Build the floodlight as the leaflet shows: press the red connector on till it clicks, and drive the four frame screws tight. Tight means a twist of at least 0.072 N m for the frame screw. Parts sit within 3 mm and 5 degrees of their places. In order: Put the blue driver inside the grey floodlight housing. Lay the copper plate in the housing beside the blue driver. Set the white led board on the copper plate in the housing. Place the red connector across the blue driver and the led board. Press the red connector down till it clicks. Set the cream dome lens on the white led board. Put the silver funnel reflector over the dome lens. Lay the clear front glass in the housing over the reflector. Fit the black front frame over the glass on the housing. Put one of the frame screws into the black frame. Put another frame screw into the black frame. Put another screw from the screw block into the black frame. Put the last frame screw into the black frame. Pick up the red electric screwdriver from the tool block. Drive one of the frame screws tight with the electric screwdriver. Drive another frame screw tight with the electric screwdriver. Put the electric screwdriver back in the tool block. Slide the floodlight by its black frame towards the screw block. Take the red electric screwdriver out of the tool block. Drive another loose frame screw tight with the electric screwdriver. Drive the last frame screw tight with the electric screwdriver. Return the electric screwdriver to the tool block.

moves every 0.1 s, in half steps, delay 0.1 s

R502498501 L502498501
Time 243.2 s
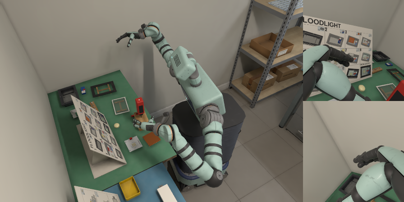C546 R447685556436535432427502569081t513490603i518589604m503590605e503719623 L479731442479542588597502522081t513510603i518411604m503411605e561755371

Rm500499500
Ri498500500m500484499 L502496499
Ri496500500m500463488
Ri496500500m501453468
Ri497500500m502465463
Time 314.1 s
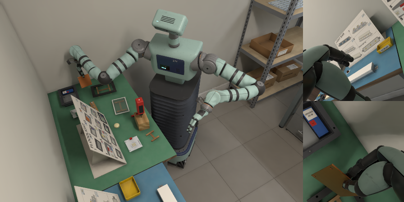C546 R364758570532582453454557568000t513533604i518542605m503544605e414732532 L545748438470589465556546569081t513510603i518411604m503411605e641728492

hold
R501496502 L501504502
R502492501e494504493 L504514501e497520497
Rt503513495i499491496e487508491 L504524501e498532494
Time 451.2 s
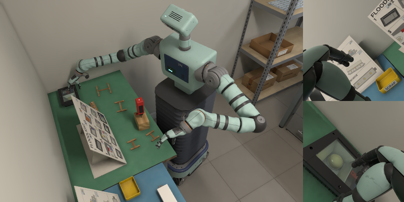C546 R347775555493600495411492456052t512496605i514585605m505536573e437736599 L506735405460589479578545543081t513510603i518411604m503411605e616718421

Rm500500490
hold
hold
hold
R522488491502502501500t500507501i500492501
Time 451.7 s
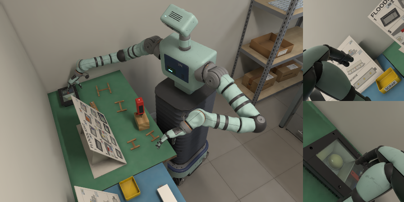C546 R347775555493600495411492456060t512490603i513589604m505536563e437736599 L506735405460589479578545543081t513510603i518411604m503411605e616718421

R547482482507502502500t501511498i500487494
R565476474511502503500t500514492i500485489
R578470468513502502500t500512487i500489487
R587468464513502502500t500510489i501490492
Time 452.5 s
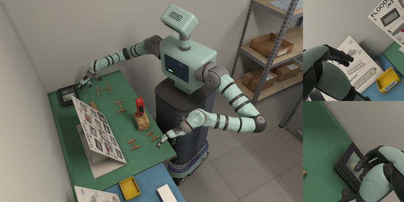C546 R374766544489599510409494458021t514515591i514561591m505536563e444738608 L507735405460589479578545543081t513510603i518411604m503411605e616718420

R541484484506502500500t500504500i500499500e499508490
R521490494t500498499i501497498m500500499
R508494500502500499500t500496500i500498500
Rt500501500
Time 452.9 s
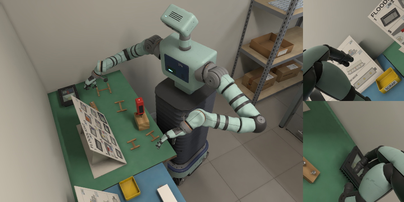C546 R383762540487598515409495459012t514521590i515555591m505536562e444739607 L507735405460589479578545543081t513510603i518411604m503411605e616718420

hold
Rt501504500m500500501
Rt501504498i501495498m500500499
Rt500501500i500498500m500500501 B499498505
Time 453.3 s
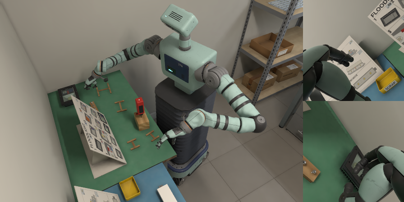C546 R383762540487598516409495459010t514523590i515555592m505536562e444739607 L506735405460589479578545543081t513510603i518411604m503411605e616718420

Rt500505498i501494498m500500499 B496491517
Rt500500501i500502501m500500501 B493484529
R498500509 B492483531
Ri499504501 B495489520
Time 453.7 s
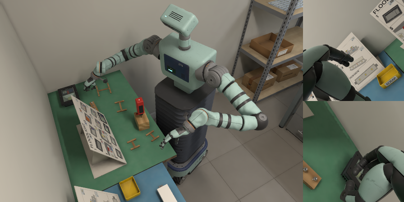C546 R382762535487598515411495454004t515527589i515551590m505536562e439739605 L512736406461589477576545547081t513510603i518411604m503411605e620718428

hold
hold
hold
hold
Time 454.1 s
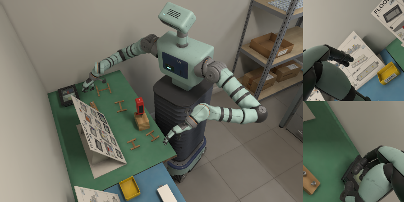C546 R380763534486598514413495451008t515525591i515554592m505536562e435739604 L515735409462589475574545550081t513510603i518411604m503411605e622718434

hold
hold
hold
hold
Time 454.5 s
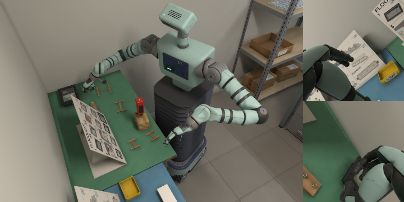C546 R381762533486598514413495451008t515525591i515555592m505536562e435739605 L515735409462589475574545550081t513510603i518411604m503411605e622718434

hold
hold
R502502501 L502504501
R501518504e496514501 L501518502e499518496
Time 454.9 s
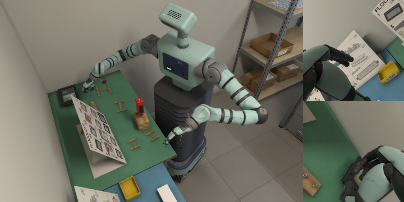C546 R380762533486598515413495451008t515525591i515555592m505536562e435739604 L515735409462589475574545550081t513510603i518411604m503411605e622718434

R501536502e490528503 L501534502e498534492
R500548500502500499500e490540503 L500546500502500499500e498544492
R499550498e493538504 L499552498e499548496
R500548500e495536506 L502550499e499548498
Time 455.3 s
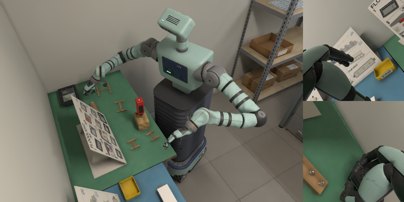C546 R380771533487598515413496451008t515525591i515555592m505536562e434745605 L515743409462590476574544550081t513510603i518411604m503411605e622725433

R503538503e493532506 L503538503e501540496
R503532503e492528507 L503532503e500536494
R501530502e489526505 L502530501e500534492
R501516502498500501500e485518506 L502518501498500501500e499524490
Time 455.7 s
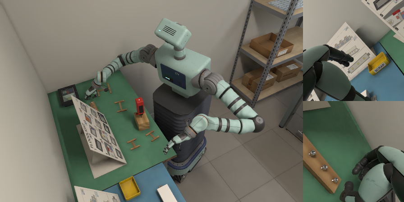C546 R380781533486598515413496451008t515525591i515555592m505536562e433752607 L515754409462590476574544550081t513510603i518411604m503411605e622735432

Re490502507 L502502501
R502494501 L503494503
hold
L503500503
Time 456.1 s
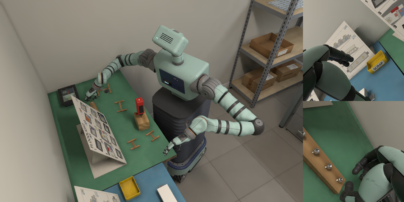C546 R380783533486598514413495451008t515525591i515555592m505536562e431753608 L515756409462589475574545550081t513510603i518411604m503411605e623737431

hold
R499502498
R498508499
R496516499
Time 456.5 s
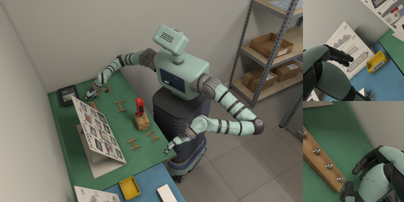C546 R380783533486598515413495451008t515525591i515555592m505536562e431753608 L515756409462589476574545550081t513510603i518411604m503411605e623737431

R496518499
R496518499
R496516499
R498514499
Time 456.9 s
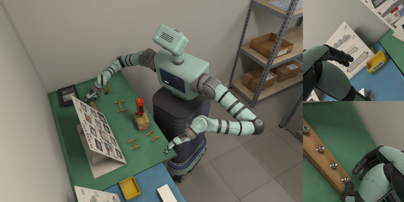C546 R379788533486598515413495451008t515525591i515555592m505536562e432755607 L515756409462589476574545550081t513510603i518411604m503411605e623737431

R500512500
R502510501
R502504501
hold
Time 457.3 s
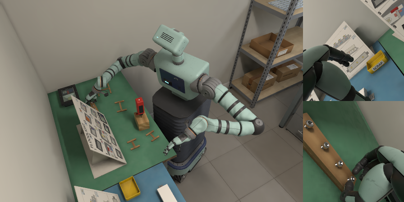C546 R379791532486598515413495451007t514525590i515555591m505536562e432757606 L515756409462589476574545550081t513510603i518411604m503411605e623737431

Rt500499501
Rt500503501i500497501
Rt500504501i500495501
Ri501495500
Ri501495500
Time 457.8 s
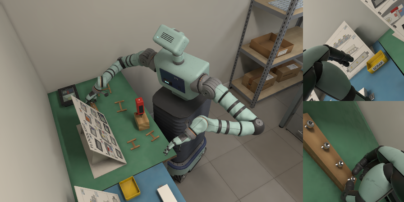C546 R379791532486598514413495451005t514527590i515553592m505536562e432757606 L515756409462589476574545550081t513510603i518411604m503411605e623737431

R501502502i501495500
Rt500502500i500495500
Rt500497500i500495500
Rt501500499i500498499m500500499
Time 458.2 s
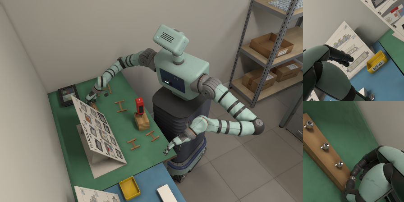C546 R379790532486598514413495451001t514529591i515549592m505536562e432757606 L515756409462589476574545550081t513510603i518411604m503411605e623737431

Rt501501499m500500498
Rt501503499m500500497
Ri500498500
Rm500500498
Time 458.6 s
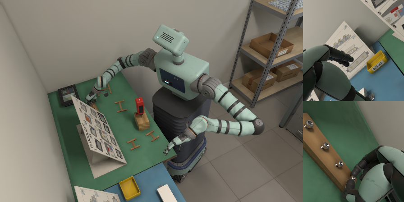C546 R379791532486598514413495451001t515529590i515548591m505536561e432757606 L515756409462589476574545550081t513510603i518411604m503411605e623737431

hold
hold
R502494501500498500500m500501499
R503484503
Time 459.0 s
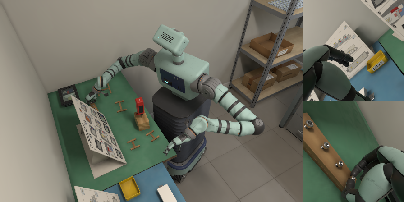C546 R379791532486598514413495451000t515529590i515548591m505536559e432757606 L515756409462589476574545550081t513510603i518411604m503411605e623737431

R503476503
R501470502
R492456507498504501500
R477446515494508502500
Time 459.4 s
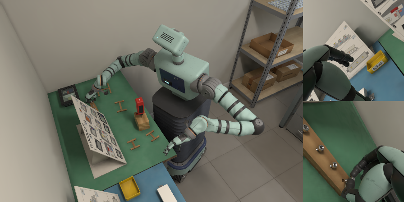C546 R379787532486598514413495451000t515529590i515547592m505537558e431755607 L515756409462589476574545550081t513510603i518411604m503411605e623737431

R448454530490516501500
R421464544484526503500
R412470549482530503500
R409474552482530503500
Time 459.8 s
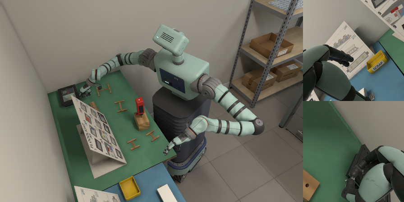C546 R368777538487599508408491463000t515529590i515547592m505537558e430751608 L515756409462589476574545550081t513510603i518411604m503411605e623737431

R409478552482532503500
R409482552482532503500
R407488553482532501500t499502500i500497499
R408494555482532501500
